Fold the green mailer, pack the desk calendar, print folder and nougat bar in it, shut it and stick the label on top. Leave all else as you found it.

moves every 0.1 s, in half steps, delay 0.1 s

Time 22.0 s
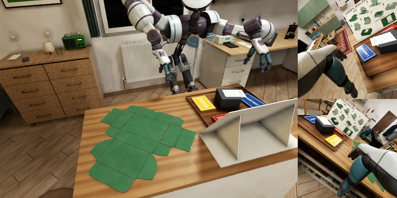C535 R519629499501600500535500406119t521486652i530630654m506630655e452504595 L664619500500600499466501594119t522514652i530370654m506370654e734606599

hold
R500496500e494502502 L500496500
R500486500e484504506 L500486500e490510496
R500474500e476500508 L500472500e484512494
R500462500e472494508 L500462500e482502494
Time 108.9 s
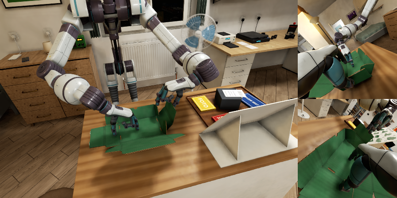C535 R464654401505599486596499529066t522499653i521617654m509554593e350601468 L518623417467594491591534523052t522492653i521393655m509446593e554606530

R480526498 L488470492506498480500i500491500
R468516495502502502500 L458486485506496482500
R454502493500504502500 L426498477506496482500
R444486493500504502500t505504500 L404500475504494482500e475494468
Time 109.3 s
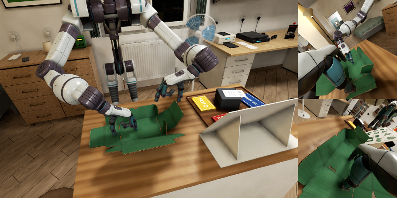C535 R461654401505599486596499528052t522510654i523611655m509554593e346601469 L515618416480598495594520526069t522503653i521382655m509445593e554602526

R440470491500504500500t501497500i500495501 L390504474504492482500t500499500e467494463
R444458491500504500500t497491499i499506500 L392508476504492482500
R444466493500508502500t496490499i498511499 L404522480504492486500
R444476495502512502500t497492499i498510499 L424540485504494488500
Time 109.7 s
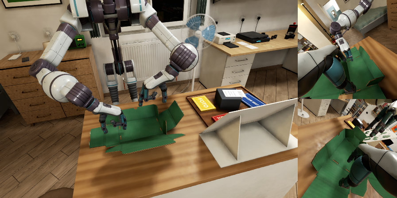C535 R450648399504599485597500526052t525508654i523606656m509554593e338598470 L496618411492600498595508530068t522502653i521382655m509445593e548601519

R440482491504520500500 L454562489502496494500
R436488489506528500500 L478582496500498498500
R432492491506532502500 L494598502
R432494491504534502500 L498598502500500500500
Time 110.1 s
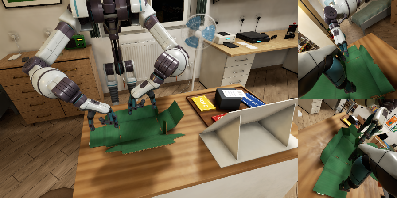C535 R437642397502599487599500512064t522500653i521615655m509554593e328595473 L485629408498600500594502534068t522502653i521382655m509445593e542604517

R438494491504532500500e446486521 L500592502
R446496491504526500500 L500582502
R466498493504520500500 L500560502
R484498494502516500500 L500534500
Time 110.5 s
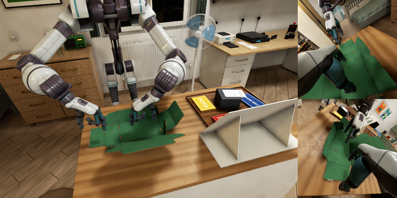C535 R424640395498599490599501489064t522500653i521616655m509554593e317592477 L485647408498600500594502534068t522502653i521382655m509445593e539611520

R498500496502514500500 L500522502
R502504496502514500500 L500522504
R502504496502512500500 L500518502
R502502494502512498500 L500516500
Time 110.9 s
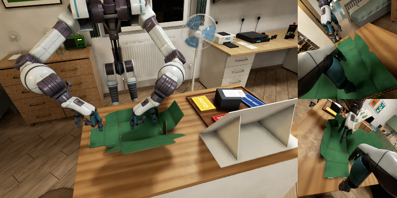C535 R422639393497600492598501478064t522500653i521616655m509554593e315592478 L485652408498600500594502534068t522502653i521382655m509445593e538613521

R502500496502512498500 L500516500
R502502496500510500500 L500514502
R502502498500506500500 L500510502
hold
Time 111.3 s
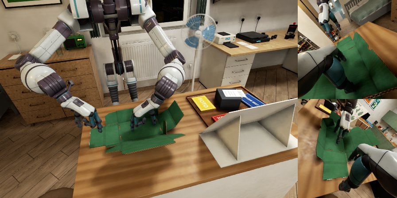C535 R422638392497600493595500470064t522500653i521616655m509554593e315592478 L485654408498600500594502534068t522502653i521382655m509445593e538613521

R500504500
hold
hold
hold
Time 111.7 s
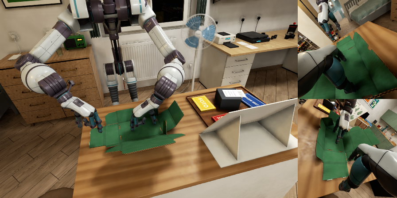C535 R422639392498600493595500469064t522500653i521616655m509554593e315592478 L485654408499600500594501534069t521502653i521382655m509445593e538613521

hold
R502502498
hold
Lt501499501
R500502500
hold
L502512500t500497500i500501500
L502518500t500493501i500505501m500500497
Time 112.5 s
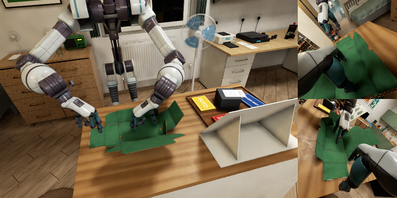C535 R423639392498600493595500469064t522500653i521616655m509554593e315593478 L485654408500600500594500534068t521502654i521382655m509445593e538613521

L502522500t500487501i500510501m500501496
L502526502i500511501m500500496
Li501510501m500500496
Lt501488501i501508501m500500496
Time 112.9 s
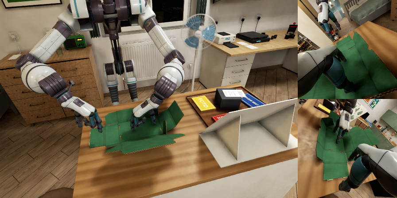C535 R423639393498600493595500469064t522500653i521616655m509554593e316593478 L485654409499600500594501534067t521502653i521385655m509445588e537613521

Lt501491501i501505501m500500496
Lt501492501i501504501m500500496
Lt501494501i501502501m500500496
R504496486502502502500 L502528500t501495501i501501500m500499497
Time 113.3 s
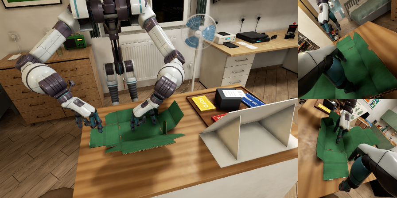C535 R423639393498600493595500469064t522500653i521616655m509554593e316593478 L485654408499600500594501534067t521502653i521385655m509445583e537613521

R512494468508504502500 L502530500t501494501m500500499
R523490442518508504500 Lt501492501i501504500
R533484415526512506500 L504528500t501492501i501503501m500500499
R539482407526512508500 Lt501494501i501502501
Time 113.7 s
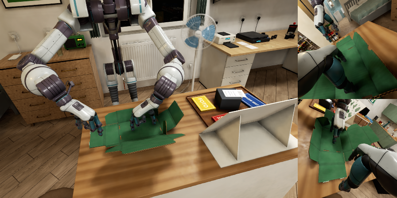C535 R425638386495600502594505466064t522500653i521616655m509554593e322592474 L485654409499600499594501534067t520503653i521385655m509445581e537613521

R539486415524510508500 Lt501496500i501500500m500500501
R531506436518508506500 Li500501500m500500503
R525532462510506504500 Lt500495501i500502500
R518556484 Lt500496501i500502500
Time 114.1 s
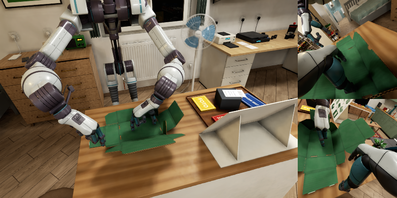C535 R433638372492598520591516461064t522500653i521616655m509554593e349586460 L485654408499600500594501534067t521502653i521384655m509445583e537613521

R516566494500502502500e522516502 Lt500497501i500501500m500500502
R514556506e506516508 Lm500501503
R508532522 Lt501498500i501499500m500501503
R503512540 Lm500500503
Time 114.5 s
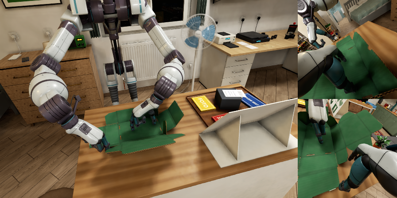C535 R436648373491597520590517461064t522500653i521616655m509554593e352588460 L485654408499600500594501534067t521503653i521384655m509446586e537613521

R501496554496498500500 Lm500500503
R511484562492498498500i501500500 Li500499500
R523474560484498496500 L502528502m500500502
R541474553480498494500i501500500 Lt500498501
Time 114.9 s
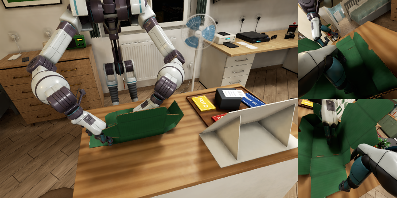C535 R437646384492599515591514460065t522500653i521616655m509554593e341592465 L485654408499600500594501534067t521503653i521384655m509446589e537613521

R561484545476498494500 Lm500500502
R574502531474498494500 L502530500
R582520513474498492500i502503499e516526508
R572530497476498494500i502505499 Lt500498500
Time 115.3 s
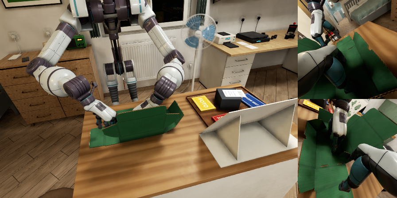C535 R451644392497600495591500459064t522500653i522614655m509554593e337598470 L485654408499600499594501534067t521503653i521385655m509446591e537613521

R552528487482498496500
R524510488i500503500
R498486494502500500500i500502500 Li500498500
R480458494510500502500
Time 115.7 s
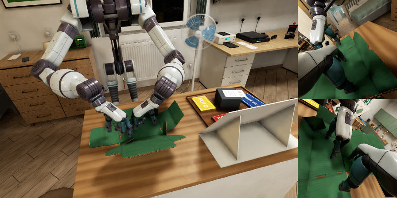C535 R458647391499599487591496459066t522500653i523617654m509554593e340600471 L485654408499600500594501534067t521503653i521384655m509446591e537613520

R468440486514500502500i499501500
R464436485516498504500i499500500
R462446491514492504500i499499500
R464462507510484506500i500498500
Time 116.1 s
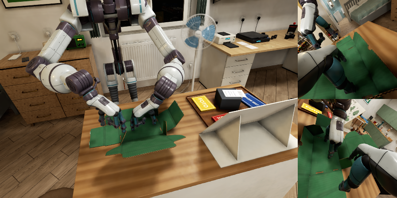C535 R451634390497600495592501460066t522500653i522618654m509554593e338594468 L485654408499600500594501534067t521503653i521385655m509446591e537613521

R464484529508474506500
R461496545506468506500i500499500
R457502551506464506500
R457502553506462506500
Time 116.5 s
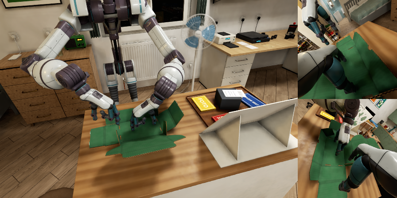C535 R441630399493600498598506482065t522500653i522616654m509554593e330590469 L485654408499600500594501534067t521503653i521385655m509446591e537613520

R457502555506462508500
R455502555506462508500
R457500555506462508500
R453504553506466506500e464486513
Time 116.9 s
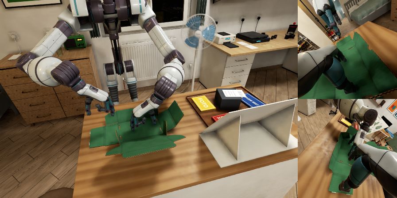C535 R433630409489599497599511506065t522500653i522616654m509554593e324589471 L485654408499600500594501534067t521503653i521385655m509446591e537613521

R451510553506472506500e458488519
R445518551506482504500e450494529
R445528547
R455540535
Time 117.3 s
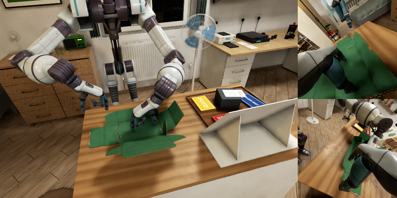C535 R422631421487599496596513523065t522500653i522616654m509554593e315587475 L485654408499600500594501534067t521503653i521385655m509446591e537613521

R478558522
R496554510
R504532500
hold
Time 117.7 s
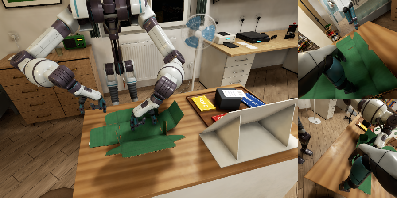C535 R418641426487599497596513523065t522500653i522616654m509554593e309589481 L485654408499600499594501534067t521503653i521385655m509446591e537613521

R502502496
hold
hold
hold
R500504492
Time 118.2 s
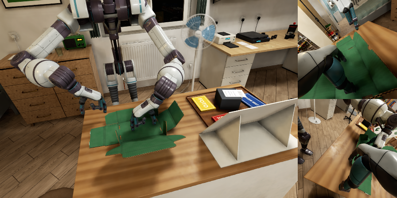C535 R418641426487599497596513523065t522500653i522616654m509554593e309589481 L485654408499600499594501534067t521503653i521385655m509446591e537613521

R500506492
R502504494
R502504496500498500500
hold
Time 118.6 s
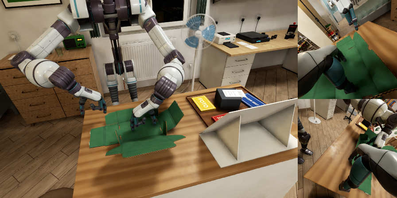C535 R418641425487599498596513524065t522500653i522616654m509554593e309590481 L485654408499600500594501534067t521503653i521385655m509446591e537613521

R502508496
R508532498
R512556498
R516554486
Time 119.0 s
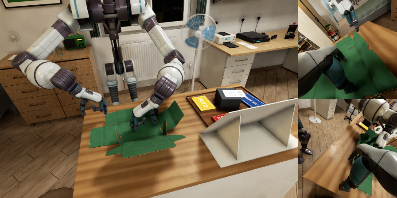C535 R419645425487599497596513524065t522500653i522616654m509554593e310590481 L485654408499600499594501534067t521503653i521385655m509446591e537613521

R518534468
R525516446
R531510430
R547506429
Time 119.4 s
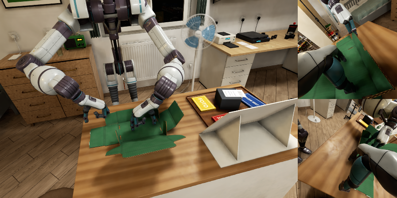C535 R423651418487599498596513524065t522500653i522616655m509554593e316594479 L485654408499600499594501534067t521503653i521385655m509446591e537613521

R561508441i499501500e573498457 L502532500
R581508465m499501501
R596510492i494510498m499502501
R596510522i491513497m498501501 L500532502
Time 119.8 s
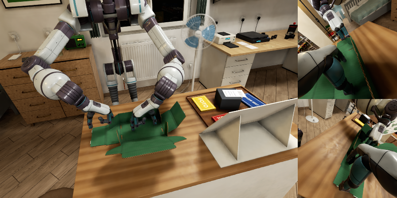C535 R434650409489599498596511526060t522500653i530606657m510554593e329594472 L485654408498600499594502534071t518507652i520386655m509446591e537613521

R581512539i489516496 Lt504493502i501497500
R553512541i492510496m499500500 Lt505491502i501500500m500500499
R526500522i495506498 Li501502500m500500497
R498500496i498503499m500499499 L498530502t504489502i501505501m500500496
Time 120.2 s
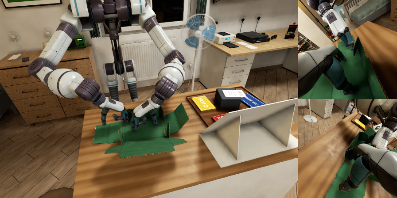C535 R448651416487599497596513525067t522500653i518620653m508555594e338597470 L485654408499600499594501533071t517506652i521384655m509446590e537613521

R476504470i499501500 L498528502t504490502m500500496
R455502457i500498500 Lt504491502i501503501m500500496
R443502459i500497500 L498530502t504490502i501503500m500500497
R439498465502502498500i502496501 Lt504488502i501505500m500500497
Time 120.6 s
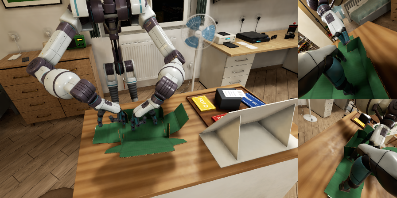C535 R442651411487599497596513524067t522500653i518621653m508554593e336596470 L485654408499600499594502533072t518507652i521384655m509446585e537613521

R442494469502506494500i503496501 Lt504487502i501506500m500500497
R449482465504510486500e458490513 Lt504488502i501505501m500500497
R453472459504514478500i501498501 L500532502t504490502i501503501m500499498
R453466455506518474500 Lt504491502i500501501m500499500
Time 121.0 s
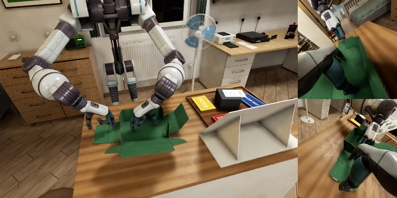C535 R430647403497600500598503518065t522500653i521617654m508554593e327594473 L485654408499600499594502533072t518507652i521384655m509445581e537613521

R455470455510522474500 Lt504492501m500500503
R469480466514526476500 L498532502t504493501i501500500m500501504
R482492478514528480500 Lt504491502i501502500
R490498488516528484500 Lm500500501
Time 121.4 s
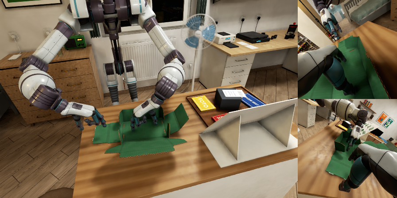C535 R424642397513599507599487503065t522500653i521616655m508554593e322595476 L485654408499600499594502533072t518507652i521384655m509446584e537613521

R492498490518530484500 Lt504492502
R492498490518530482500 Li501500500m500500501
R490500492516530482500 Lt503493501m500500502
R490500492516530484500 Lt504493501i500499500m500500503
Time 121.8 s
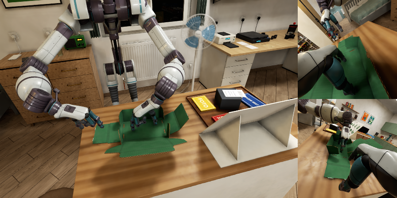C535 R422640396527595516595477479065t522500653i521616655m508554593e318598480 L485654408499600499594502533072t518507652i521384655m509446585e537613521

R492500492518530484500
R494500492518530482500 Lt504494501m500500502
R492500492518530482500e474510528 Lm500500502
R490500492516530484500 Lm500500502
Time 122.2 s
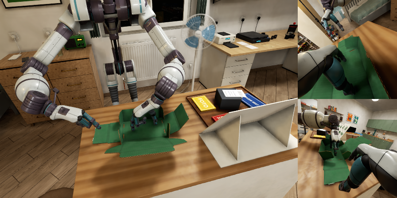C535 R421639395541589520585471456065t522500653i521616655m508554593e314601486 L485654408499600499594501533072t518507652i521384655m509446588e537613521

R490500492516530484500 Lm500500502
R494502494518532482500 Li501499500
R492500494518532482500
R492500494516530484500
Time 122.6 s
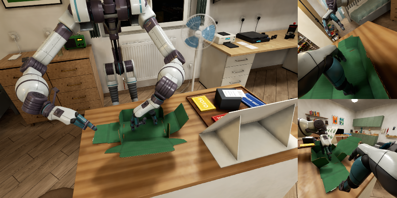C535 R420638394556580521569469434065t522500653i521616655m508554593e309603491 L485654408499600499594501533072t518507652i521384655m509446591e537613521

R494500494514526486500 Li500499500m500500501
R494502494512522488500
R496502494508516490500
R498504496
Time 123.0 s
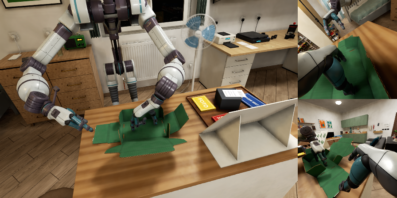C535 R418636393566573517553471421065t522500653i521616655m508554593e304604497 L485654408499600499594501533071t518506652i521384655m509446591e537613521

R500504496502502498500
hold
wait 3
Rt500499500i500503499m500501501
Rt500488499i502515495m500503513
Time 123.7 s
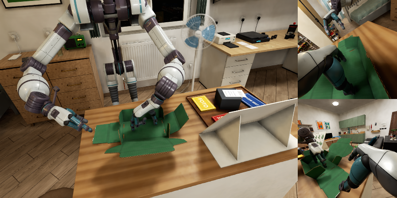C535 R418636393568572517551471419065t522500653i521616655m508554593e304605498 L485654408499600499594501533071t518506652i521384655m509446591e537613521

Rt499473493i505524490m498532540
Rt500465483i507531483m497573542
Rt501471480i506527483m498593522
Rt500483484i504519486m500570498
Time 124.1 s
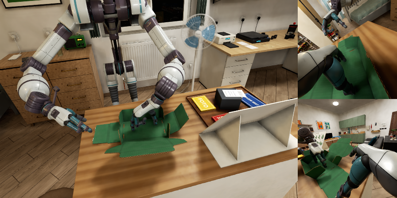C535 R418636393568572517551471419119t521467642i527646641m505607640e304605498 L485654408499600499594501533071t518506652i521384655m509446591e537613521

Rt500494493
Rt500498497m501512494
Rm500505498
R504508494504500500500t500503502i500497504m500498504
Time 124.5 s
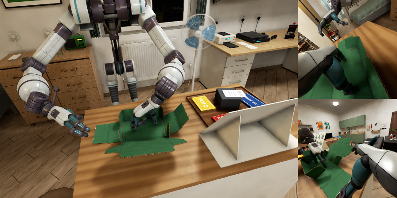C535 R418636393568572517551471419119t522456631i530660630m506658632e304605498 L485654408499600499594501533071t518506652i521384655m509446591e537613521

R508512488510498496500t500507507i500493507m500493508
R516518482516494492500t500510510i500490509m500495505
R520524474522492490500t500504504i500494505m500494504
R526528470526492488500t500503503i500496504m500495504
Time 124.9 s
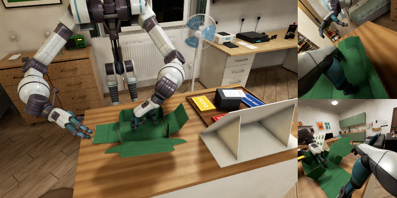C535 R421638392570567525553475419119t521464638i530651638m506654638e311607494 L485654408499600499594501533071t518506652i521384655m509446591e537613521

R526528470528492488500t500501500i500499500m500499500
R528528472528492488500t500507504i500494503m500498501
R528528472528492488500t500501500i500499500m500499501
R528530472528492488500t500501500i500499500m500499500
